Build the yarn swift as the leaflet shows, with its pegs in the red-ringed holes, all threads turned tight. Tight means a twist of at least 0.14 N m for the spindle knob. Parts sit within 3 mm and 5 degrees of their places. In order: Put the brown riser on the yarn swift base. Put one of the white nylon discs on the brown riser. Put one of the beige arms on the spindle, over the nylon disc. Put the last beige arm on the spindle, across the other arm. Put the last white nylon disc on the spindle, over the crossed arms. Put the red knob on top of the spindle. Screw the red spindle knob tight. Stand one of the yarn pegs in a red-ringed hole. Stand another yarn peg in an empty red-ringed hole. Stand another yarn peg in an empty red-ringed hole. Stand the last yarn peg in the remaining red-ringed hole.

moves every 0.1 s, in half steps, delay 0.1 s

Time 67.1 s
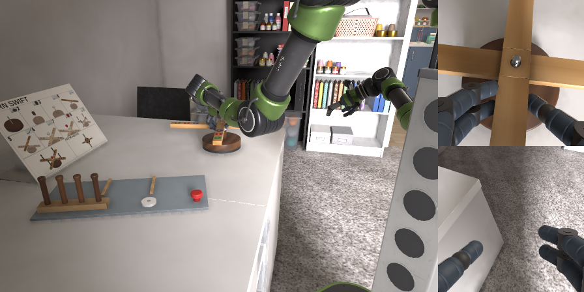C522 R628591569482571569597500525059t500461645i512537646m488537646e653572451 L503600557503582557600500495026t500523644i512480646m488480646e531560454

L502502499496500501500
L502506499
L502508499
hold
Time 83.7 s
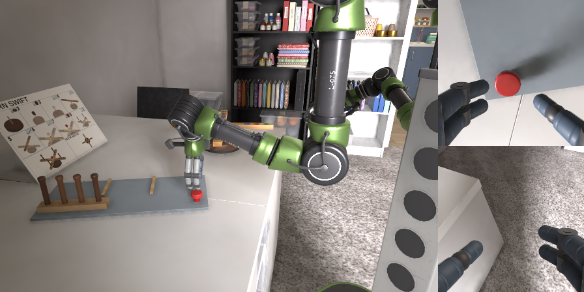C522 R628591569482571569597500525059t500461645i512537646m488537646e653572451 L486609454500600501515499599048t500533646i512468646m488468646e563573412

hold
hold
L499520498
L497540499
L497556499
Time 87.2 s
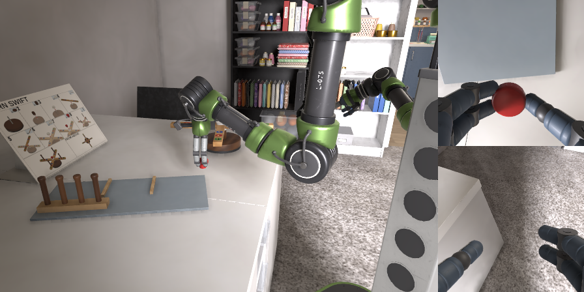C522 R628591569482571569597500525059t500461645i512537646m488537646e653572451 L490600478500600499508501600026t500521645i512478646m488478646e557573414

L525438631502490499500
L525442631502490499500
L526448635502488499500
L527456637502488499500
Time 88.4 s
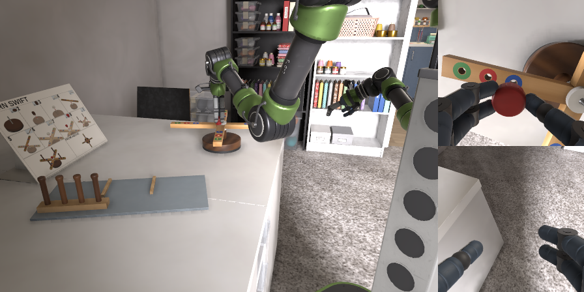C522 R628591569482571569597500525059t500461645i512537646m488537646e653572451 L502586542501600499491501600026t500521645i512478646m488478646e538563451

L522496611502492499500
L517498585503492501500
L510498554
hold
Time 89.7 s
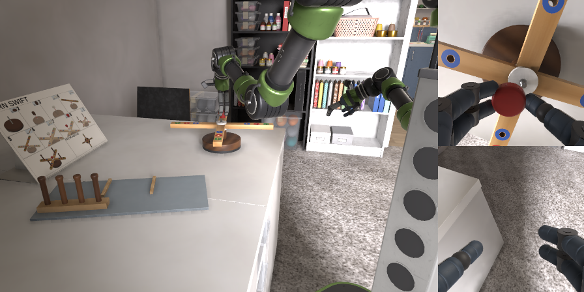C522 R628591569482571569597500525059t500461645i512537646m488537646e653572451 L505587564501600499486501599026t500521645i512478646m488478646e537553468

L492522520
L495522510
L499516503500500500500
hold
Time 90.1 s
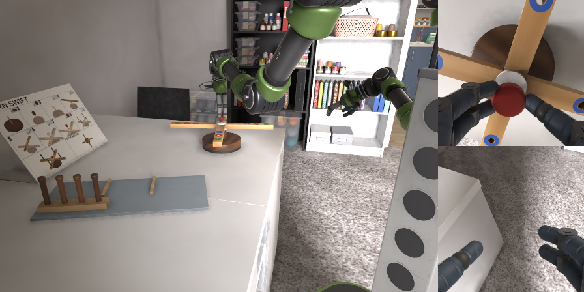C522 R628591569482571569597500525059t500461645i512537646m488537646e653572451 L504590568502600498486502599026t500521645i512478646m488478646e535550472

hold
L499500498
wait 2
L499500498503500503500t500489497i500510497m500512496
L501498497506508504500t500490497m500511496
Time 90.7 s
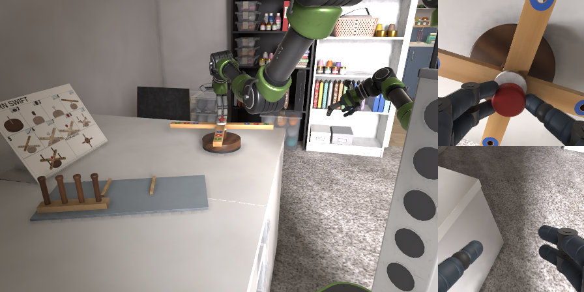C522 R628591569482571569597500525059t500461645i512537646m488537646e653572451 L504591568502600498486502599026t500521645i512479646m488478646e535550472

L501498497506546504500t500491498i500509498
L502500499503590503500t500491498i500508498m500509497
L502500499501626502500t500491498
L504500499502644499500t500491498i500506498m500508498
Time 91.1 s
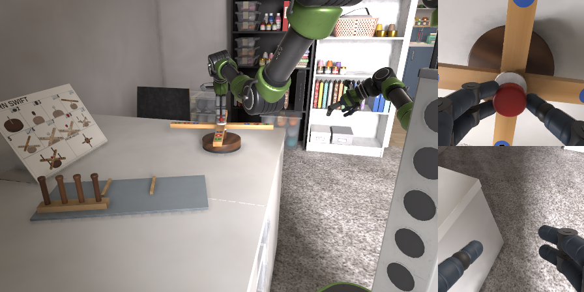C522 R628591569482571569597500525059t500461645i512537646m488537646e653572451 L504591568500600499512501599027t500522645i512479646m488479646e535550471

L504500499502652499500t500492498m500507498
L504500499501656497500t500493498i500505499m500506498
L503500497501656497500
L503500497501648497500t500495499i500504499m500505499
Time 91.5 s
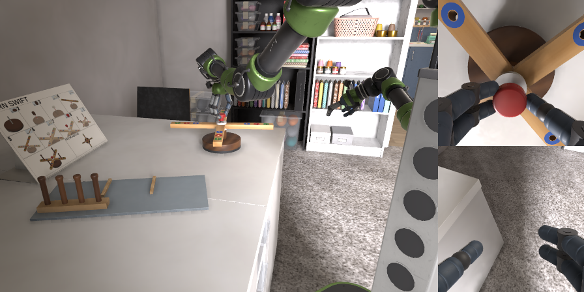C522 R628591569482570569597500525059t500461645i512537646m488537646e653572451 L504591568498600499580502560027t500523645i512479646m488478646e528542478

L503498497501606496500t500498500i500501500m500502500
L503498497501552496500t500501500i500499500m500499500
L502500499499478498500t500502500i500498500m500498500
L500500500500418500500t500504500i500497500m500497500
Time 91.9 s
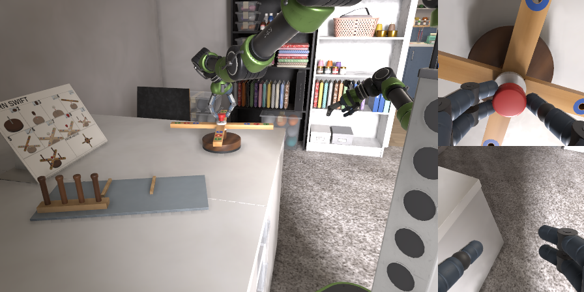C522 R628591569482571569597500525059t500461645i512537646m488537646e653572451 L505591568500600501599500512030t500524646i512477646m488477646e523528487

L499500498500376500500t500503500
L501498496500356500500
L501496496502350499500t500501500
L501496497502348499500i500499500
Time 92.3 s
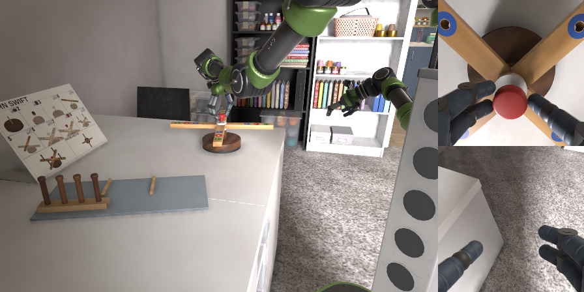C522 R628591569482571569597500525059t500461645i512537646m488537646e653572451 L504591568499600499574501567035t500527646i512475646m488475646e527540479

L502496499504346499500
L500498500504354499500t500495500i500504500m500504500
L501496502504394501500t500495499i500503500m500503500
L501496502504450501500t500485495i500511497m500511497
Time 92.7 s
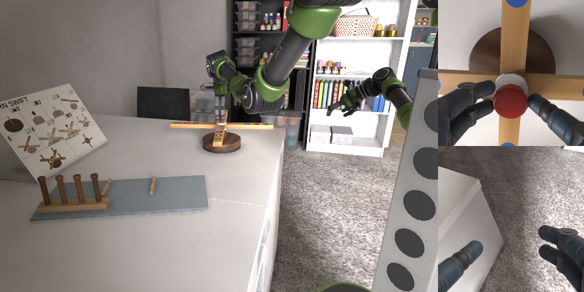C522 R628591569482571569597500525059t500461645i512537646m488537646e653572451 L504591568500600499503501600033t500525646i512476646m488476646e534550472

L502498499503524501500t500496499i500502500m500503500
L504498499500584500500t500490497i500508498m500510497
L504498499500624500500t500483494i500514496m500516495
L504498499500644500500t500482493i500514495
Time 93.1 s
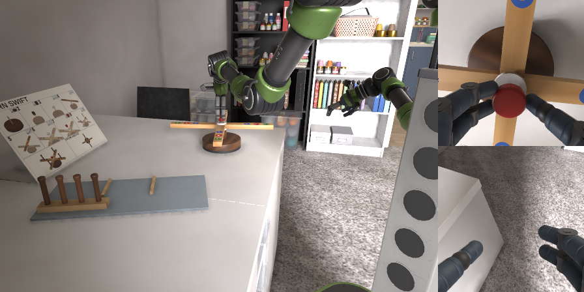C522 R628591569482571569597500525059t500461645i512537646m488537646e653572451 L504591568499600499513501599027t500522645i512479646m488478646e535550471

L504498499501652497500t500483494i500512496m500514496
L505498496501654497500t500485495i500511497m500512497
L505498496501654497500i500510497
L505498496501646497500t500490497i500507498m500509498
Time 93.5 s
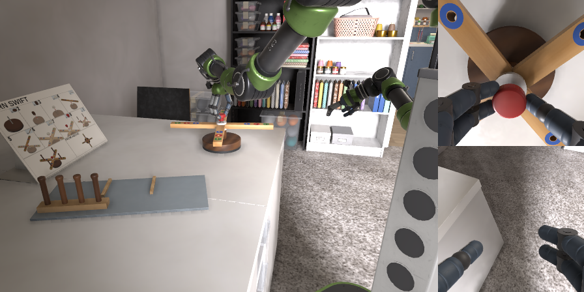C522 R628591569482571569597500525059t500461645i512537646m488537646e653572451 L504591568498600499580502560026t500522645i512479646m488478646e528542478

L505498496501606496500t500496499i500503499m500503499
L503498497501552496500t500501500i500499500m500499500
L501498497501478497500t500502500i500498500m500498500
L499498498500416500500t500503500i500498500m500498500
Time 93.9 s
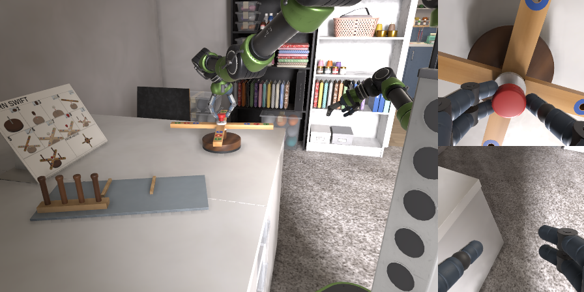C522 R628591569482571569597500525059t500461645i512537646m488537646e653572451 L505591568500600500599500511029t500523645i512478646m488476647e524528487

L499498498500374500500
L499496498502356499500
L499496498504350499500
L502496499504348499500
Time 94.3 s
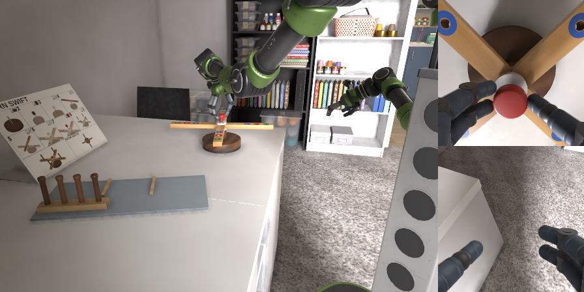C522 R628591569482571569597500525059t500461645i512537646m488537646e653572451 L504591568499600499574501567033t500526645i512476646m488475647e527540479

L502496499504346499500
L500496500504354501500t500501500i500503500m500504500
L500496500504394501500t500494499i500505499m500506499
L503498501504450501500t500482494i500514496m500515496
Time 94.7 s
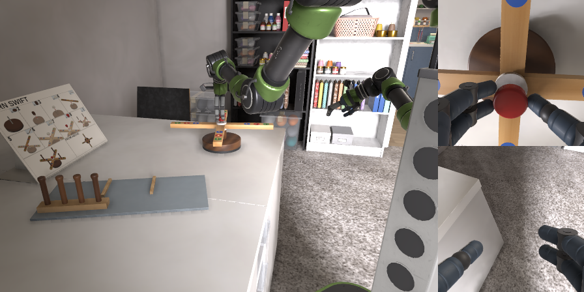C522 R628591569482571569597500525059t500461645i512537646m488537646e653572451 L504591568500600499503501600033t500526645i512477646m488476647e534550472

L502498499502524499500t500471487i500522491m500522491
L504498501500584500500t500475489i500520493
L504498499500624500500t500478491m500521493
L506498498500644500500t500481493i500516495m500518494
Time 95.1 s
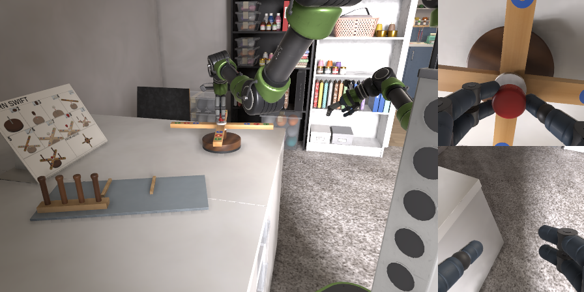C522 R628591569482571569597500525059t500461645i512537646m488537646e653572451 L504591568500600499513501599025t500521644i512480646m488478646e535550471

L506498498502652499500
L506498498501654497500t500481493
L505498496501654497500t500482494i500515495m500517495
L505498496501646497500
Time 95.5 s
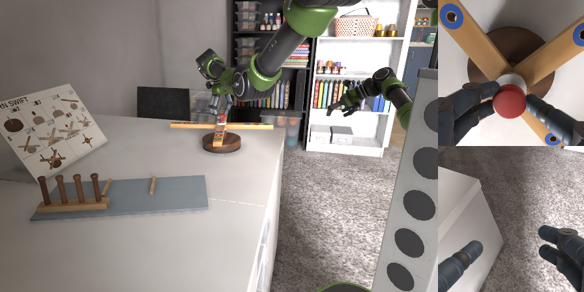C522 R628591569482571569597500525059t500461645i512537646m488537646e653572451 L504591568498600499580502560026t500522644i512480646m488478646e528542478

L504496494501608496500t500484494i500514495m500516495
L504496494501564496500t500486495i500512496m500514495
Lt500488496i500510497m500512496
Lt500487496i500511497m500513496
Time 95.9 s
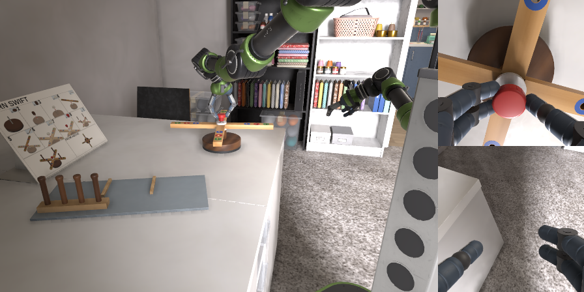C522 R628591569482571569597500525059t500461645i512537646m488537646e653572451 L505591568500600500600500508026t500522644i512480646m488478646e523527487

Lt500485495i500512496m500514495
Li500513496
Lt500489497i500510497m500511497
L503498497500496500500t500496499i500503499m500504499
L503498497500486500500t500501500i500499500m500499500
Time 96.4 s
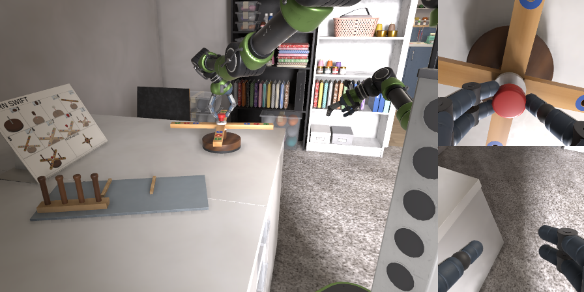C522 R628591569482571569597500525059t500461645i512537646m488537646e653572451 L505591568500600500600500506026t500522644i512479646m488478646e523526488

L501498497501448502500t500502500i500498500m500498500
L499500498501406502500t500503500i500498500m500498500
L499500498501370502500
L499498498502354499500
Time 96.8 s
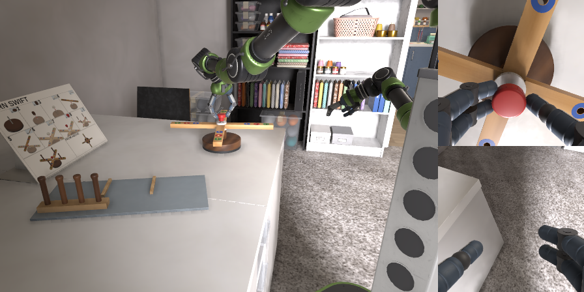C522 R628591569482571569597500525059t500461645i512537646m488537646e653572451 L505591568499600500597501525031t500524644i512477646m488475647e524532485

L500496500504348499500
L500496500504348499500
L500496500504346499500
L500496500504354499500t500498501i500502500m500504500
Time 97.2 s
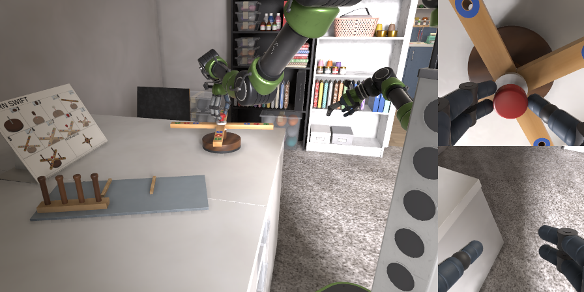C522 R628591569482571569597500525059t500461645i512537646m488537646e653572451 L504592568499600499550502587033t500526644i512476646m488475647e530546475

L500496500504396501500t500497501
L503496501504450501500t500494499i500505499m500506498
L502498499503524501500t500484494i500513496m500514495
L504498499500584500500t500476489i500520493m500521492
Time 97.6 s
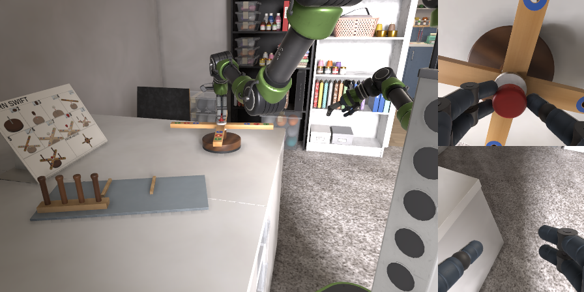C522 R628591569482571569597500525059t500461645i512537646m488537646e653572451 L504591568500600500492500600031t500524645i512477646m488476647e536551471

L504498499500624500500t500480492i500518494m500518494
L504496499500644500500m500518494
L506496498502652499500
L506496498501654497500t500482493i500516495m500516495
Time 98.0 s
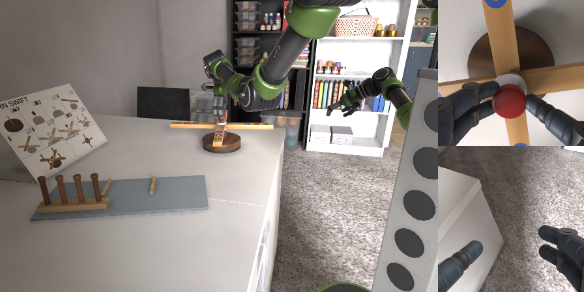C522 R628591569482571569597500525059t500461645i512537646m488537646e653572451 L504592568499600499531501595026t500522644i512480646m488478646e532547473

L505496496501654497500i500515495
L505496496501646496500t500487496i500511497m500512497
L505496496501606496500t500496499i500504499m500504499
L503496497501552496500t500501500i500499500m500499500
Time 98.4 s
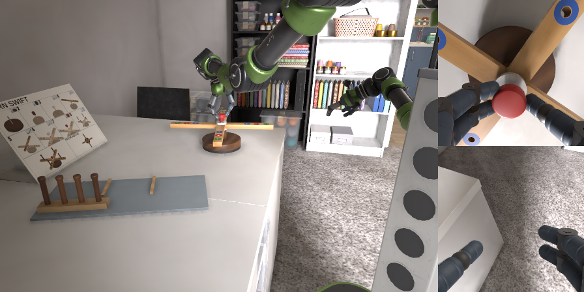C522 R628591569482571569597500525059t500461645i512537646m488537646e653572451 L505592568498600500594502533026t500522644i512480646m488478646e525534483

L501498497501476497500t500502500i500498500m500498500
L499498498500416500500t500502500
L499498498500374500500
L499496498502356499500i500499500
